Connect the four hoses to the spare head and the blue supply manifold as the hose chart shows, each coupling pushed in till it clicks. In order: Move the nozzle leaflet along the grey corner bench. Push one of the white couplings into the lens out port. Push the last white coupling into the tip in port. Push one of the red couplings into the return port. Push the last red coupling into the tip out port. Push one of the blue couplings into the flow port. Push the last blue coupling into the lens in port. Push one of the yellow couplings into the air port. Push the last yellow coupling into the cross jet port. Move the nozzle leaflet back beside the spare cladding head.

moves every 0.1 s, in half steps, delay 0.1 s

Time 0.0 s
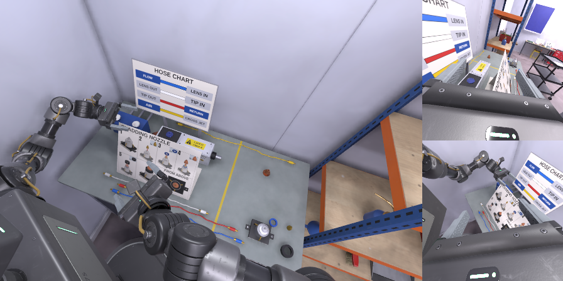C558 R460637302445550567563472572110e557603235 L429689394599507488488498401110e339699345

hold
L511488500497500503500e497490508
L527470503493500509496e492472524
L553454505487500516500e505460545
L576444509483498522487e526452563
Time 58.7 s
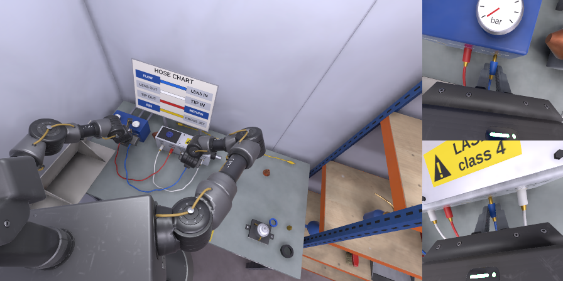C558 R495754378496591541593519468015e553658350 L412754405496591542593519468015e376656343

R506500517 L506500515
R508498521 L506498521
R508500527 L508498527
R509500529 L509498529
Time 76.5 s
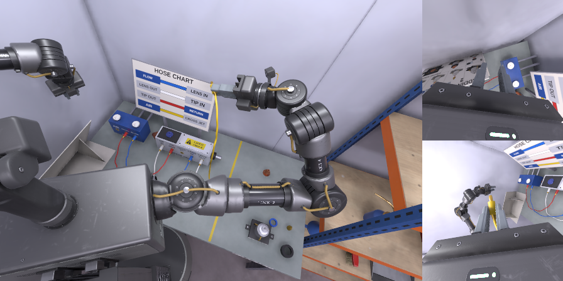C558 R513606362415533541545586524015e592634296 L368669405470591530574502567027e350585342

hold
hold
hold
hold
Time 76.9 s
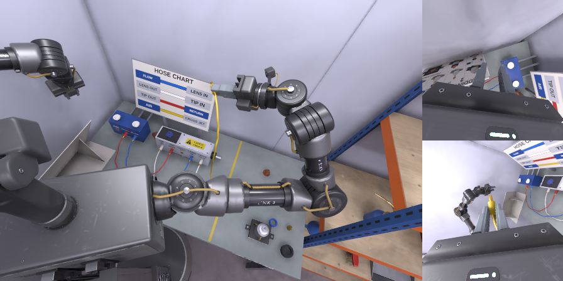C558 R513606362415533541545586524015e592634296 L369669405470591530574502567027e350585342

hold
hold
hold
hold
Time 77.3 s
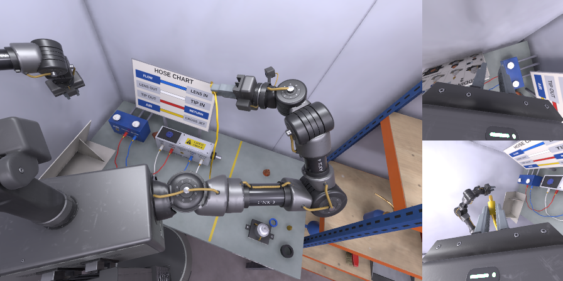C558 R513606362415533541545586524015e592634296 L369669405470591530574502567027e350585342

hold
hold
hold
R482514514502494495500
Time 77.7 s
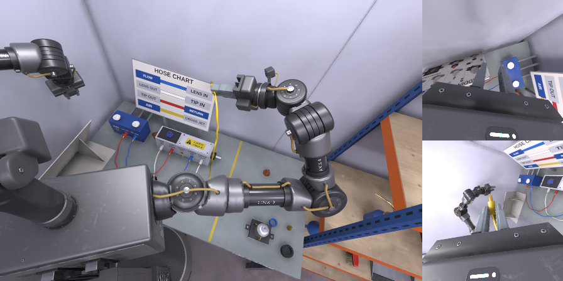C558 R513606363415533541545586524015e592634296 L369669405470591530574502567027e350585342

R462530530506490487500
R443548548509486479500
R432560556512484476500
R422570560513484473500
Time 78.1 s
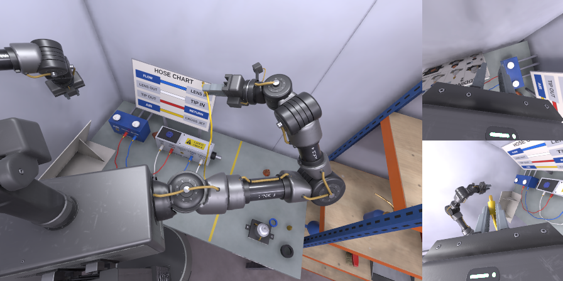C558 R505612369416540536551580531015e591631304 L369669404470591530574502567027e350585342

R421574556516486475500
R421574552516488475500
R424574547515492477500
R420576542513494478500
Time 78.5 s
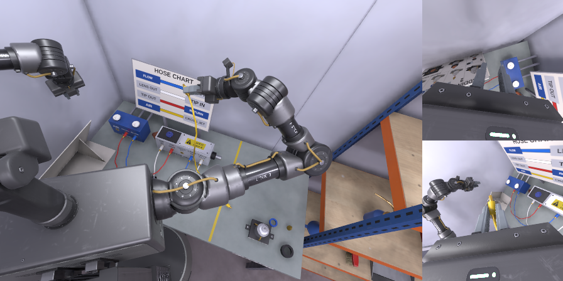C558 R489627380420551533560566544015e587629323 L369669405470591530574502567027e350585342

R419578540512498480500
R418580538510500481500e449498595
R419578535509502484500
R418578532508504486500
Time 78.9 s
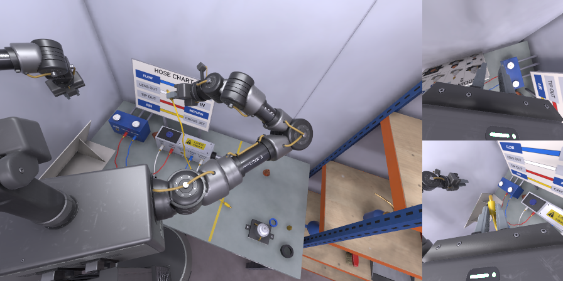C558 R473643388427558535567554550015e578629343 L369669405470591530574502567027e350585342

R418580527506508487500
R418580525504510488500
R418580525504512488500
R417584523502516489500
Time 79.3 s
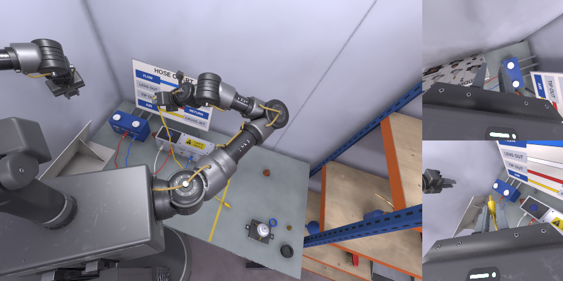C558 R457659393434563540574546549015e563631362 L369669405470591530574502567027e350585342

R418582521501518491500e389514575
R417582519500520494500e387502569
R419582518500522494500e382490560
R420584516499524496500e376498556
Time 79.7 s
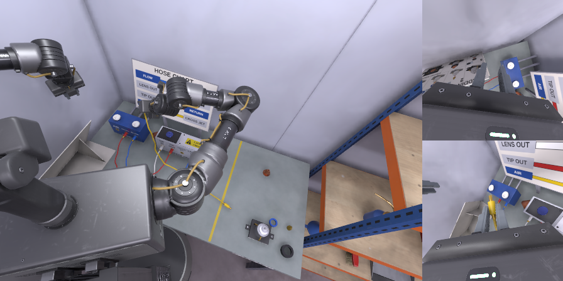C558 R440675398443567547582542540015e542634377 L368669405470591530574502567027e350585342

R420584514497526497500e367498545
R421586513496528500500e365512535
R420580516496528500500e363506529
R423588512494528502500e365516516
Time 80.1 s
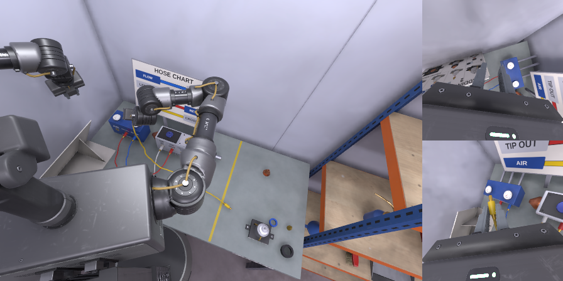C558 R424692400453569555588541524015e516634387 L368669405470591530574502567027e350584342

R422584515494530502500e369526505 Le499500496
R425586516494530502500
R425584516496530501500
R427594515497530503500
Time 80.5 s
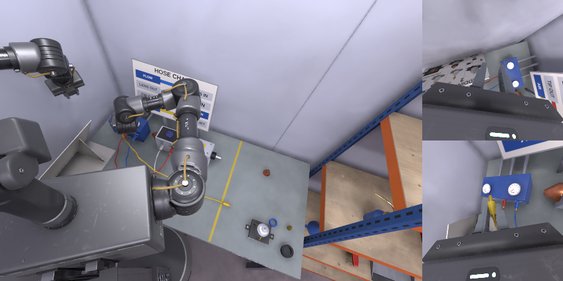C558 R411707403462571559590542508015e491640388 L368668405471591530574502567027e350584342

R427590517497528503500
R432590518497526503500
R434592517497526503500
R438594517496526506500
